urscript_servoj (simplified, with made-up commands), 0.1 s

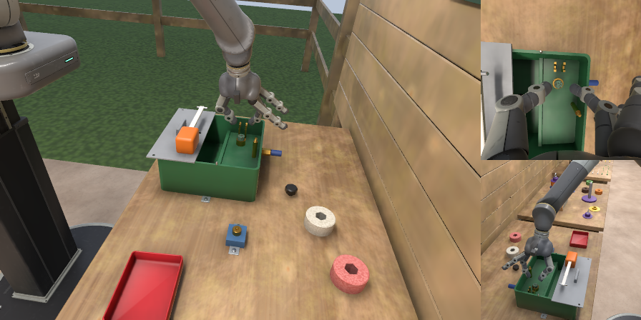R joints 16 47 31 102 -16 33 3, 628 167 150, 8 33 -94, 100 -1 9, 33, tips 0 -30 176, 30 125 157, 0 27 178, -30 123 159. Torso joints 883. Base. Camera 693 -637 565, -6 82 -58, 99 12 6
servoj([0.2799, 0.8226, 0.5451, 1.7858, -0.2843, 0.5726, 0.0570])
rq_move(199)
set_thumb([0.000, -0.030, 0.176])
set_index([0.030, 0.125, 0.157])
set_middle([0.000, 0.027, 0.178])
set_ring([-0.030, 0.123, 0.159])
set_torso([0.883])
set_base([0.000, 0.000, 0.0000])

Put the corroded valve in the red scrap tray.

servoj([0.2753, 0.8387, 0.5385, 1.7822, -0.2846, 0.5579, 0.0591])
rq_move(198)
set_ring([-0.030, 0.125, 0.156])
set_base([0.000, 0.000, 0.0001])
